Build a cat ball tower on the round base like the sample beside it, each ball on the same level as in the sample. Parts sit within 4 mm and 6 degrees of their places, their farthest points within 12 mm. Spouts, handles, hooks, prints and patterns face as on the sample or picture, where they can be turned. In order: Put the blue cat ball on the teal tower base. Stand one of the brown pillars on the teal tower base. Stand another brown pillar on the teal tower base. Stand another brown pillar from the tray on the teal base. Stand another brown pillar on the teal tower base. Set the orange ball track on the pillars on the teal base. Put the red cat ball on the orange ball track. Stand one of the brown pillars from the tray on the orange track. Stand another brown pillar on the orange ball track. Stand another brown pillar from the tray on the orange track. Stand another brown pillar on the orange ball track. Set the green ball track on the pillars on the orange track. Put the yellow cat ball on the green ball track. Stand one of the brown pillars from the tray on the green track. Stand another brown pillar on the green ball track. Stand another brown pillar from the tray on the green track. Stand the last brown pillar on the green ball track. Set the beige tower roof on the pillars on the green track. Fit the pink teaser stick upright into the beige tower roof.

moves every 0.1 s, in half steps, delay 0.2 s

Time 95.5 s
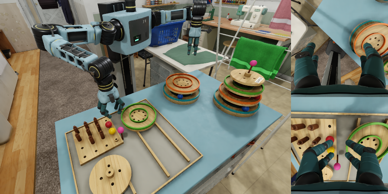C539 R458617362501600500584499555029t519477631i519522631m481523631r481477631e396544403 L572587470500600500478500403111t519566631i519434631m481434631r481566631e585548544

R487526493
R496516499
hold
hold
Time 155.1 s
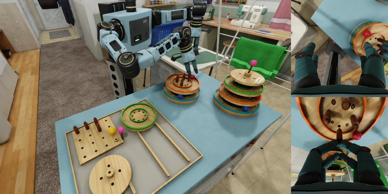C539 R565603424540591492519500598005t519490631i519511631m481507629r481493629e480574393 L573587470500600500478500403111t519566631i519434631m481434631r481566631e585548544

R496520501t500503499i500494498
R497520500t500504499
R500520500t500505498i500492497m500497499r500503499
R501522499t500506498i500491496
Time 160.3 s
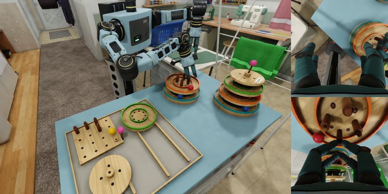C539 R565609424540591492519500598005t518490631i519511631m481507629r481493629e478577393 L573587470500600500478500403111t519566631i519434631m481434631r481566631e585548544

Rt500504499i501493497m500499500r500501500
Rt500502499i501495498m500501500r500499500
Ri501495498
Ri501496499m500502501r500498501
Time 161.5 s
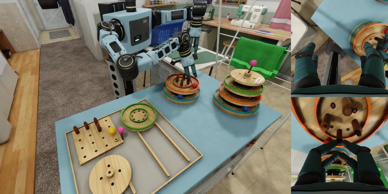C539 R565609424540591492519500598008t518488631i519512631m481508629r481492629e478577393 L573587470500600500478500403111t519566631i519434631m481434631r481566631e585548544

R459454475500498503500t500476500i500525500m500527501r500473501
R433468456500496506500t500467500i500534500m500536501r500464501
R409482438500494511500t500467499i500534499m500537500r500464500
R391498427500492514500t500477499
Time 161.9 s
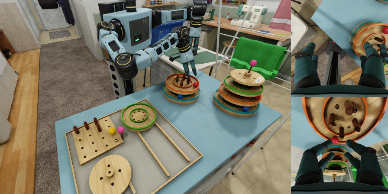C539 R562602422539592493518500598041t518471632i519528632m481526631r481474631e477575391 L573587471500600500478500403111t519566631i519434631m481434631r481566631e585548544

R382508422501490518500i500514499r500485499
R380516422503488520500
R381520420502488523500
R381524420502488523500
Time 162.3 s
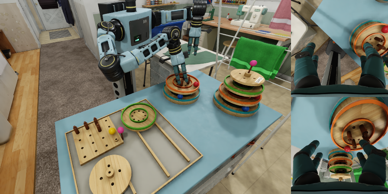C539 R545601410533594494514501599097t518443631i519556631m481556631r481444631e462573385 L573587470500600500478500403111t519566631i519434631m481434631r481566631e585548544

R380526419501488524500
R378526420501486524500
R378526420501486524500
R380530422500486523500
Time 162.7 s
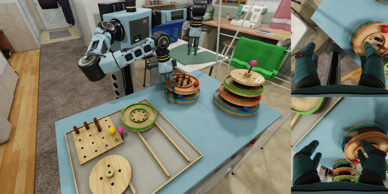C539 R526605397522598498507501600099t518443631i519558631m481558631r481443631e443570382 L573587470500600500478500403111t519566631i519434631m481434631r481566631e585548544

R381534423501488521500
R388540427500490520500
R398544432501490518500
R413548442500492517500
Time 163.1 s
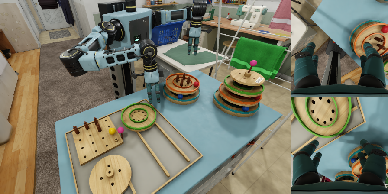C539 R506610384510599499499501600099t518443631i519558631m481558631r481443631e426565384 L572587470500600500478500403111t519566631i519434631m481434631r481566631e585548544

R426552452500494514500
R445552467
R462552478499498504500
R479542490
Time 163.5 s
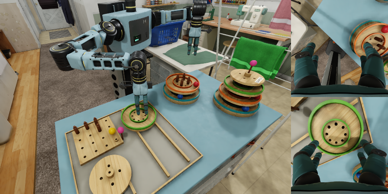C539 R492619374502600500494500600099t518443631i519558631m481558631r481443631e416560387 L572587470500600500478500403111t519566631i519434631m481434631r481566631e585548544

R490534496
R497520500
hold
hold
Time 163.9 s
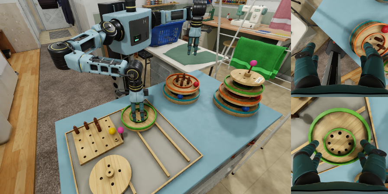C539 R488626372500600500494500600099t518443631i519558631m481558631r481443631e414559388 L572587470500600500478500403111t519566631i519434631m481434631r481566631e585548544

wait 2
R499498501
R499504501
R499516501
R500528503
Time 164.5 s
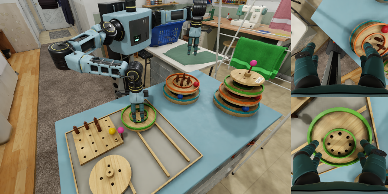C539 R488627372500600500494500600099t518443631i519558631m481558631r481443631e414559388 L572587470500600500478500403111t519566631i519434631m481434631r481566631e585548544

R500530503
R500524503
hold
hold
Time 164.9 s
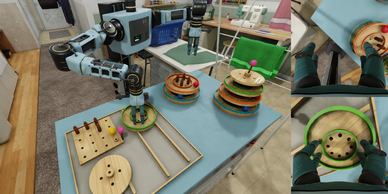C539 R488631372500600500494500600099t518443631i519558631m481558631r481443631e415560388 L572587470500600500478500403111t519566631i519434631m481434631r481566631e585548544

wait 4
R500498503
hold
hold
R500500503t500510500i500491500m500490500r500509500
Rt500513500i500488500m500488500r500512500
Rt500513500i500488500m500488500
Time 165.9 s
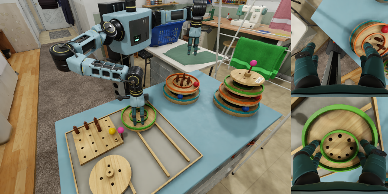C539 R488632372500600500494500600099t518443631i519558631m481557631r481443631e415561388 L572587470500600500478500403111t519566631i519434631m481434631r481566631e585548544

Rt500504501i500495501m500495501r500504501
Rt500518500i500471500m500471500r500527500
Rt500533497i500449492m500449492r500549492
R500494503t500542493i500439484m500439483r500559484
R500482503
R501466504
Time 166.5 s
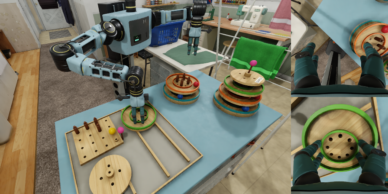C539 R488632372500600500494500600084t519451631i519551631m481550631r481450632e415561388 L572587470500600500478500403111t519566631i519434631m481434631r481566631e585548544

R507444510
R521428522500502500500t499540493
R540418539500506500500
R561418555501510501500e551518478
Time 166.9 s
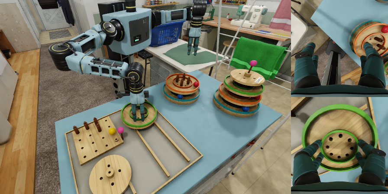C539 R489627373500600500494500600083t519452631i519551631m481550631r481451632e414560388 L572587470500600500478500403111t519566631i519434631m481434631r481566631e585548544

R579422571501514501500
R593430579500516500500
R600438587500518500500
R603444589500520500500
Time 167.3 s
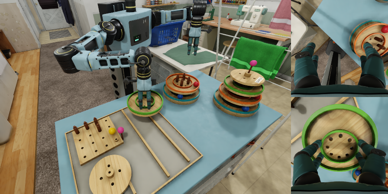C539 R499614381500600500500500600083t519452631i519551631m481550631r481451632e421562386 L572587470500600500478500403111t519566631i519434631m481434631r481566631e585548544

R603450592500520500500e632520487
R605452594500520500500e632496492
R605454594501520499500e630470499
R605456594501520499500e630454508
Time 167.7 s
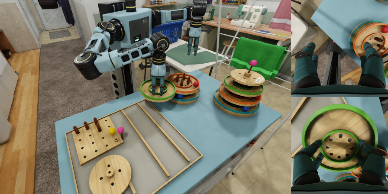C539 R516605395500600500511500599083t519452631i519551631m481550631r481451632e440568382 L573587470500600500478500403111t519566631i519434631m481434631r481566631e585548544

R605458594501520499500e626446518
R603464592499520499500e621448527
R600470587499518499500
R593482582500514497500
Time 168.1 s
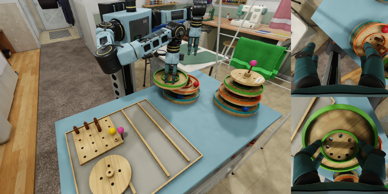C539 R533598411499600500522500597083t519452631i519551631m481550631r481451632e462562383 L573587470500600500478500403111t519566631i519434631m481434631r481566631e585548544

R582496573501512499500
R567512560501510499500
R547526543
R531534526
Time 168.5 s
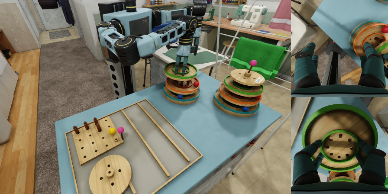C539 R548596424499600499531501595083t519452631i519551631m481550631r481451632e480557390 L573587470500600500478500403111t519566631i519434631m481434631r481566631e585548544

R515534513
R504526504
R499514501
hold
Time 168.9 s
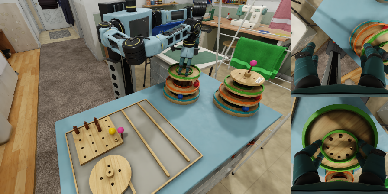C539 R554601428499600500533501595083t519452631i519551631m481550631r481451632e487559394 L573587470500600500478500403111t519566631i519434631m481434631r481566631e585548544

Ri501441484m501440483r501557484
Ri501441484m501440483r501557484
Ri501441484m501440483r501557484
Ri501440484m501441483r501557484
Ri501440484m501441483r501557484
R497498500i502440484m502441483r502557484
Ri502441484m502441483r502557484
Ri502441484m502441483r502557484
R497498500i502441484m502441483r502557484
Ri502440484m502441483r502557484
